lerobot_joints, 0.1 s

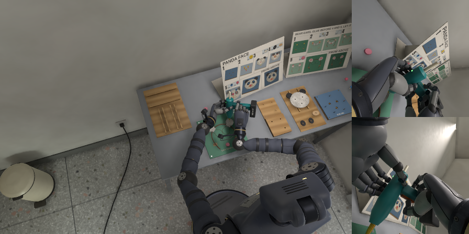R joints 24 37 -62 99 -64 -93 87, 560 -296 136, 65 -65 -39, 44 -10 89, 21, tips 17 22 107, 17 71 108, 6 45 63, -10 43 56, -22 42 51. L joints 52 -4 -73 47 133 -18 26, 592 -249 133, -20 -98 4, -86 20 46, 35, tips 15 -24 124, 22 -74 126, 4 -75 125, -13 -76 121, -27 -71 108. Torso joints 741. Base. Camera 181 314 1440, 35 -19 -92, -50 -87 -1
{"right_j1.pos": 23.8, "right_j2.pos": 36.5, "right_j3.pos": -62.3, "right_j4.pos": 99.2, "right_j5.pos": -64.3, "right_j6.pos": -92.8, "right_j7.pos": 86.6, "right_grip.pos": 22, "right_thumb_x.pos": 17.0, "right_thumb_y.pos": 22.0, "right_thumb_z.pos": 107.3, "right_index_x.pos": 17.0, "right_index_y.pos": 71.1, "right_index_z.pos": 108.4, "right_middle_x.pos": 6.3, "right_middle_y.pos": 45.1, "right_middle_z.pos": 63.0, "right_ring_x.pos": -9.8, "right_ring_y.pos": 43.2, "right_ring_z.pos": 55.7, "right_little_x.pos": -21.9, "right_little_y.pos": 41.6, "right_little_z.pos": 51.0, "left_j1.pos": 51.8, "left_j2.pos": -3.8, "left_j3.pos": -73.5, "left_j4.pos": 47.5, "left_j5.pos": 132.8, "left_j6.pos": -17.7, "left_j7.pos": 26.3, "left_grip.pos": 37, "left_thumb_x.pos": 15.4, "left_thumb_y.pos": -24.1, "left_thumb_z.pos": 124.3, "left_index_x.pos": 21.8, "left_index_y.pos": -74.0, "left_index_z.pos": 126.0, "left_middle_x.pos": 3.9, "left_middle_y.pos": -74.9, "left_middle_z.pos": 125.2, "left_ring_x.pos": -12.7, "left_ring_y.pos": -75.7, "left_ring_z.pos": 121.4, "left_little_x.pos": -27.0, "left_little_y.pos": -71.2, "left_little_z.pos": 108.4, "t1.pos": 741.4, "forward.pos": 0.0, "left.pos": 0.0, "turn_left.pos": 0.0}

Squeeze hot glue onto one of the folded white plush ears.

{"right_j1.pos": 23.8, "right_j2.pos": 35.7, "right_j3.pos": -62.7, "right_j4.pos": 99.0, "right_j5.pos": -64.8, "right_j6.pos": -93.2, "right_j7.pos": 86.2, "right_grip.pos": 7, "right_thumb_x.pos": 17.0, "right_thumb_y.pos": 30.0, "right_thumb_z.pos": 105.3, "right_index_x.pos": 18.1, "right_index_y.pos": 62.1, "right_index_z.pos": 104.4, "right_middle_x.pos": 6.3, "right_middle_y.pos": 44.3, "right_middle_z.pos": 63.2, "right_ring_x.pos": -9.9, "right_ring_y.pos": 43.5, "right_ring_z.pos": 55.6, "right_little_x.pos": -21.3, "right_little_y.pos": 40.9, "right_little_z.pos": 51.3, "left_j1.pos": 51.8, "left_j2.pos": -2.7, "left_j3.pos": -73.9, "left_j4.pos": 49.2, "left_j5.pos": 133.1, "left_j6.pos": -17.0, "left_j7.pos": 27.0, "left_grip.pos": 21, "left_thumb_x.pos": 21.7, "left_thumb_y.pos": -65.1, "left_thumb_z.pos": 106.3, "left_index_x.pos": 20.9, "left_index_y.pos": -49.6, "left_index_z.pos": 118.9, "left_middle_x.pos": 4.5, "left_middle_y.pos": -65.2, "left_middle_z.pos": 122.8, "left_ring_x.pos": -12.7, "left_ring_y.pos": -71.5, "left_ring_z.pos": 120.9, "left_little_x.pos": -28.2, "left_little_y.pos": -68.8, "left_little_z.pos": 108.4, "t1.pos": 742.2, "forward.pos": 0.0, "left.pos": 0.0, "turn_left.pos": 0.0}
